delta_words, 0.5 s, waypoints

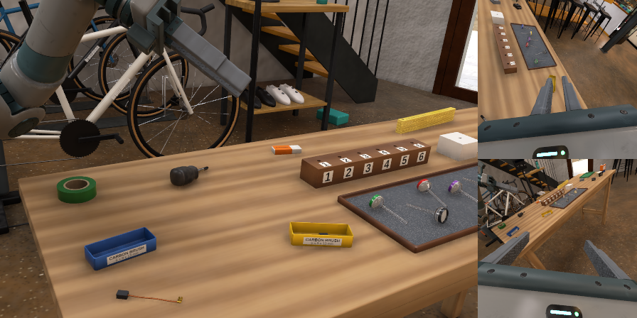R 106 194 76, 19 40 90, 86 38 -35, 128. L 9 169 651, 82 54 -18, 12 -47 -87, 22. Camera 388, 2 40 92, 100 -6 0

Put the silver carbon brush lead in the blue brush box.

R right 0 tipaway 0 L right 62 down 60 near 27 tipnear 8 ccw 27 tipleft 22
